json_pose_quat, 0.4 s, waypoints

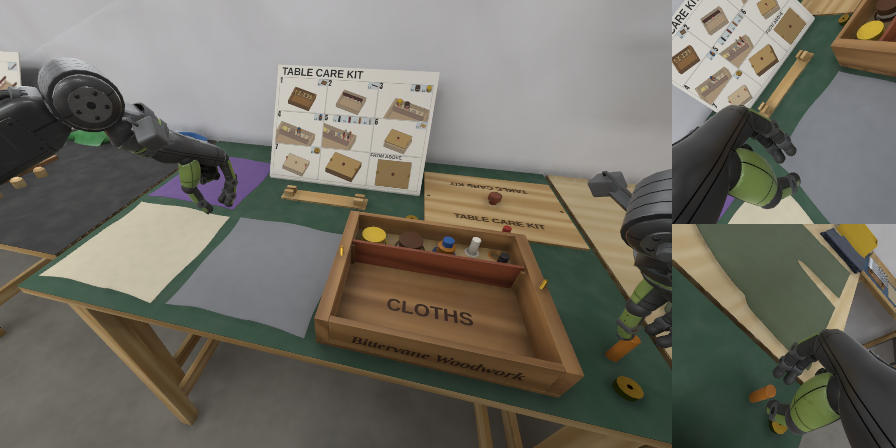R 393 -326 71, -1 -1 -100, 17 -99 0, 25, tips 15 27 125, 23 66 126, 6 67 125, -10 41 66, -21 39 60. L 464 318 130, 0 0 -100, -90 43 0, 18, tips 14 -31 124, 24 -64 126, 6 -63 125, -10 -40 66, -21 -40 59. Base. Camera 105 20 414, 76 18 -63, 22 -97 0
{"right": {"position": [0.393, -0.326, 0.071], "rotation": [0.003, 0.997, 0.083, -0.004], "gripper": 0.025, "thumb": [0.015, 0.027, 0.125], "index": [0.023, 0.066, 0.126], "middle": [0.006, 0.067, 0.125], "ring": [-0.010, 0.041, 0.066], "little": [-0.021, 0.039, 0.060]}, "left": {"position": [0.464, 0.318, 0.130], "rotation": [0.000, 0.534, -0.846, -0.001], "gripper": 0.018, "thumb": [0.014, -0.031, 0.124], "index": [0.024, -0.064, 0.126], "middle": [0.006, -0.063, 0.125], "ring": [-0.010, -0.040, 0.066], "little": [-0.021, -0.040, 0.059]}, "base": [0.000, 0.000, 0.000]}

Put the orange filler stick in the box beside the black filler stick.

{"right": {"position": [0.394, -0.325, 0.060], "gripper": 0.024, "ring": [-0.010, 0.041, 0.065]}, "left": {"gripper": 0.017, "thumb": [0.015, -0.031, 0.124], "middle": [0.006, -0.062, 0.125], "ring": [-0.010, -0.039, 0.065]}}
